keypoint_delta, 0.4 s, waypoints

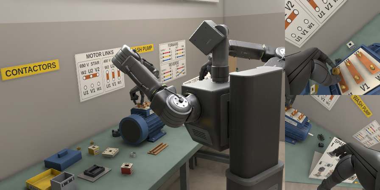R 327 298 1490, 0 100 0, -55 0 84, 81, tips 13 -10 103, 18 89 104, 3 90 105, -11 90 102, -24 88 86. L -48 399 1480, 1 100 0, 84 -1 -54, 13, tips 13 -22 105, 13 -57 106, 5 -36 62, -8 -34 54, -18 -33 47. Base. Camera 599, -2 23 97, 100 7 0

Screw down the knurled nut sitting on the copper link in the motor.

R501500500 L504499501502500518492500478t500500500i500501500m500500501r500500501l500500502 B500500500
